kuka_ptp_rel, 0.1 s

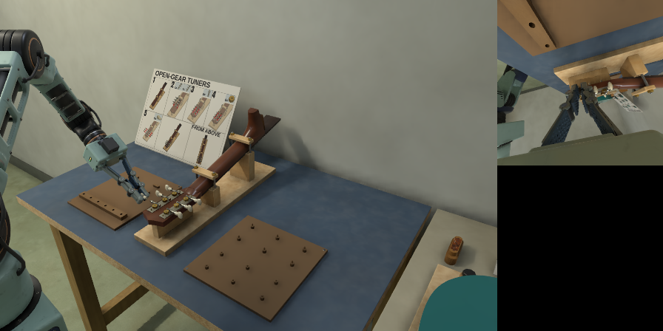R joints -47 56 2 82 -37 85 -29, 440 213 86, 9 -78 -62, 99 10 1, 7. Torso joints 404. Base. Camera -5 -602 672, 64 59 -50, 67 -74 -2

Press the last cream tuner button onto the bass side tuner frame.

PTP_REL {A1 0.04, A2 -0.12, A3 -0.02, A4 0.22, A5 -0.02, A6 -0.12, A7 0.03}
GRIP(0.4)
